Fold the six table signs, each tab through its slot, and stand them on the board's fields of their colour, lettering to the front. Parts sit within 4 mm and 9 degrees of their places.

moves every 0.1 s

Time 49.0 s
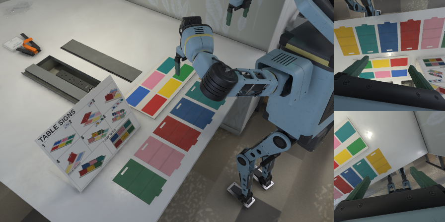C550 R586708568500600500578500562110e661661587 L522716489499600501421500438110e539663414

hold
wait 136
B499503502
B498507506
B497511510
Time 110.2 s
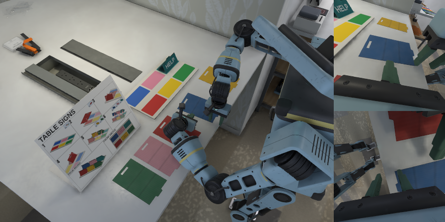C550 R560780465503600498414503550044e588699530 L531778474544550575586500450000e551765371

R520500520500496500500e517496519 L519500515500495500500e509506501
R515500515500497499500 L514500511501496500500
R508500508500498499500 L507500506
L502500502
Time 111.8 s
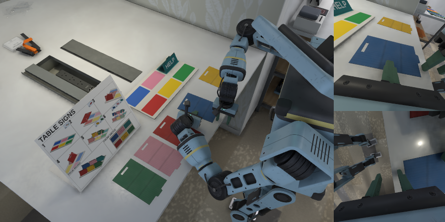C550 R569786468503600498412504547043e593701535 L536783482540549577588500453000e554767375

R489506506 L500511499
R481504510 L501512498
R480504511 L499514499
R486503508 L498516499
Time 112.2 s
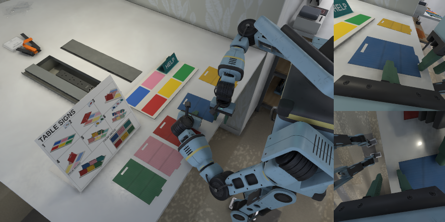C550 R566786469504600498411505546041e594701535 L536783482540548578589501454000e555767375

R490497506 L499517499
R489489506
R487480506
R483476508
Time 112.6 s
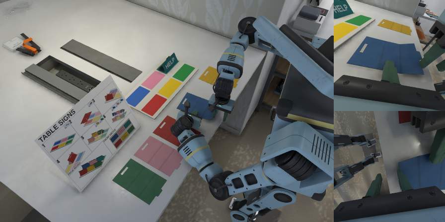C550 R564780470505600498412505546042e594699536 L536783482541547579589501454000e555767375

R479477511e502482502
R474481514
R464493520500499501500
R459504523
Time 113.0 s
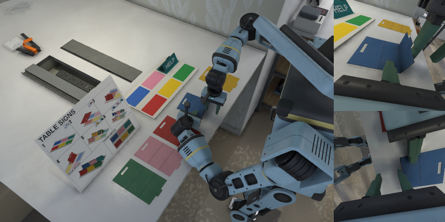C550 R552775477504600498411504546043e594694536 L536783482541547579589501454000e555767375

R467494519500499501500
R478480513501499501540
R475484517501500501540e498490498
R467502524500500501540e495500495 L502517497
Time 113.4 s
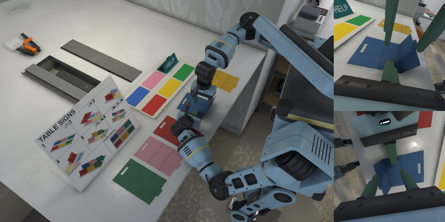C550 R541771484503600499411503545066e593693535 L536783482541547579589501454000e555767375

R462516528500500501540 L505518495495499501500
R464524528500500501536 L509519493495498501500
R475530520 L508519494
R485530511 L504519496
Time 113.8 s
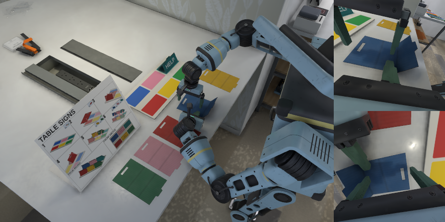C550 R528781493503600498411503545110e590700532 L538783481539546580589502455000e557769373

R493523505501500500500
R499515501
R509506495
R517504491e505496507
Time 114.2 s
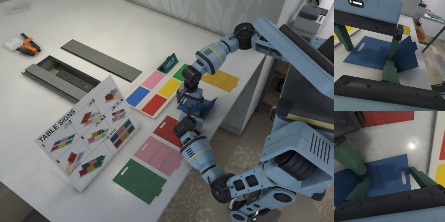C550 R529786493502600499411502545110e590703531 L538783481539546580589502455000e557768373

R514503493
R509502495
R506496496
R506486495
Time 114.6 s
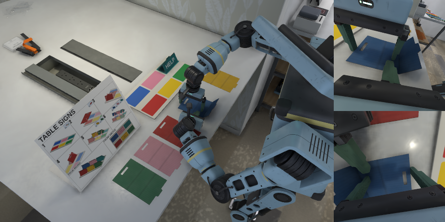C550 R531786493501600500411501546110e590702532 L538783481539546580589501455000e557769373

R510472493497499495500
R516463490495499491500
R523465486495498491500
R527474485496499494500e508484508
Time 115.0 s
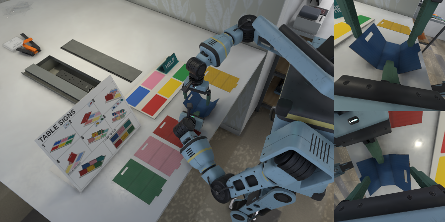C550 R538770488510599495411511545110e592696535 L538783481539546580589502455000e557769373

R525493491498502497500 L502516497
R518509498500504499500 L501513497
R510511501 L500512498
hold
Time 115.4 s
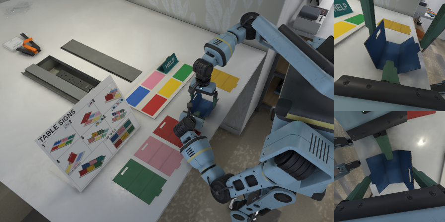C550 R545772487510599494413512548110e596694538 L538783481539548579589501455000e557769372

R500501500
hold
L501512498497500500500
hold
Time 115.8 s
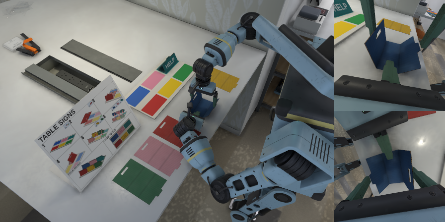C550 R545772487511599494413512548110e596694538 L538783481539548579589501455000e557769373

hold
hold
hold
hold
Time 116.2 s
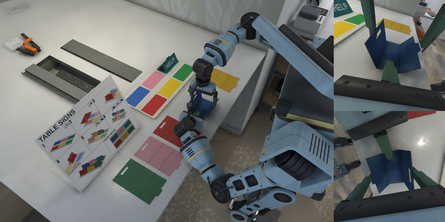C550 R545772487511599494413512548110e596694538 L538783481539548579589501455000e557769373

hold
hold
hold
hold
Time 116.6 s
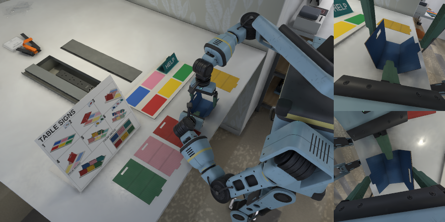C550 R545772487511599494413512548110e596694538 L538783481539548579589501455000e557769373

hold
hold
hold
hold
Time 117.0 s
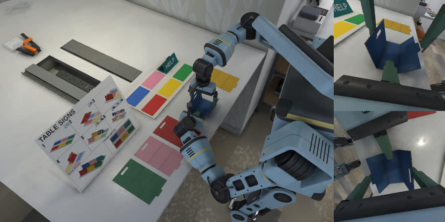C550 R545772487511599494413512548110e596694538 L538783481539548579589501455000e557769373

hold
hold
hold
hold
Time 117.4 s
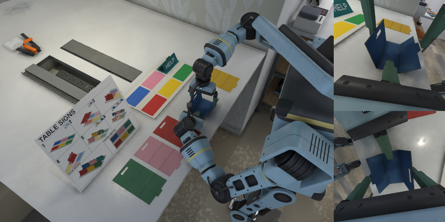C550 R545772487511599494413512548110e596694538 L538783481539548579589501455000e557769373

hold
hold
hold
hold
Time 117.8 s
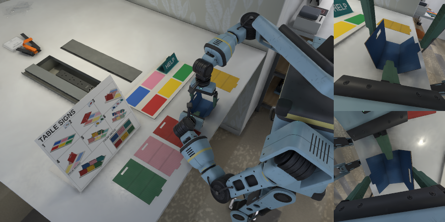C550 R545772487511599494413512548110e596694538 L538783481539548579589501455000e557769373

hold
hold
hold
hold
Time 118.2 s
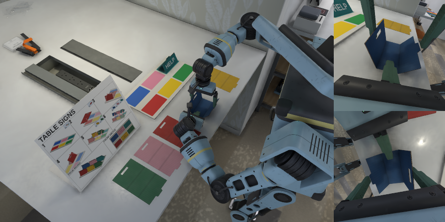C550 R545772487511599494413512548110e596694538 L538783481539548579589501455000e557769373

hold
hold
hold
hold
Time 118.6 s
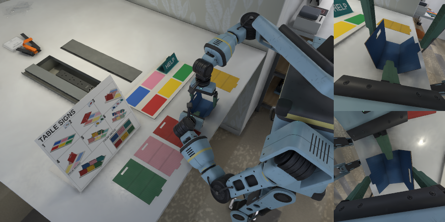C550 R545772487511599494413512548110e596694538 L538783481539548579589501455000e557769373

hold
hold
R514504505499501499500 L501512498496502500500
R528508510 L500512497497504500500
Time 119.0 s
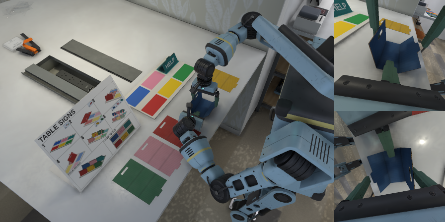C550 R549773488511599494414513549110e597694539 L538783480540548578589501454000e557768373

R532513516502501504500
R525513518506500509460
R507509515508500513460
R489504512509500515460e505495503
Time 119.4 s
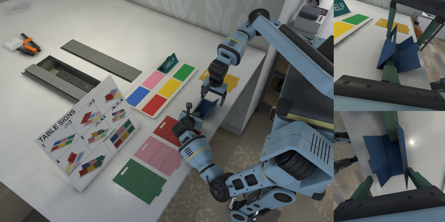C550 R556777495495600502413495549088e607695546 L538783480542547578588501452000e556768373

R481502511509500515460e500495499
R481501510509500515460e499498499
R488501507509500516461
R496501503509500516500
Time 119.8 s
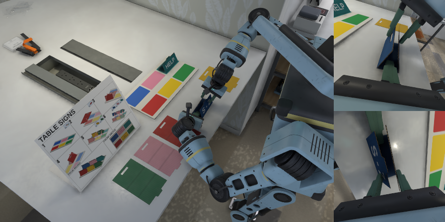C550 R550777498472595516417468546032e607694546 L538783480542547578588501452000e556768373

R499500501510500517500
R499501500509500516500
R499501500505500510500
R500501500
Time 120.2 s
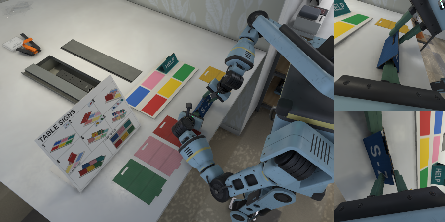C550 R550777498456586524425450543029e607698546 L538783480542547578588501452000e556768373

R501501500
R501501500500500500489
R501500500
hold
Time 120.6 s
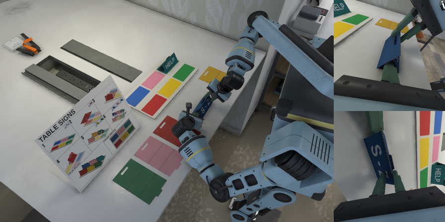C550 R551777497456586524425449543021e608698546 L538783480542547578588501452000e556768373

hold
R499495501501500500500
R499492501501500500490 L501511497
R498489501500500501494 L499505494
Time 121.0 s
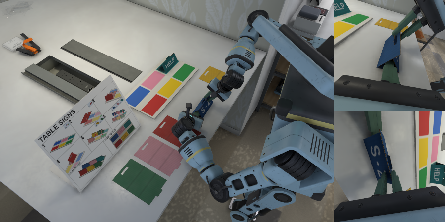C550 R551775497456587525425450542013e607697546 L538783480542547578588501452000e556768373

R499490501500500501500 L497499492
R500494500 L498498494
hold
hold
